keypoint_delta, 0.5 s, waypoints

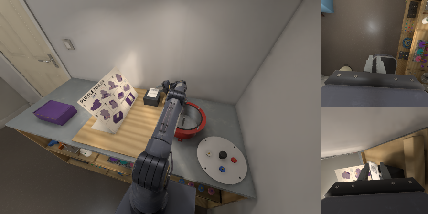R -19 626 823, -79 44 42, 39 90 -21, 32. L -504 552 -176, -16 99 5, 27 0 96, 11. Base. Head -75 46. Camera 720, 0 72 70, 100 0 0

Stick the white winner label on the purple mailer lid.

R497502501512528494487471507 L500500500500500500500500500 B500500500 E500500
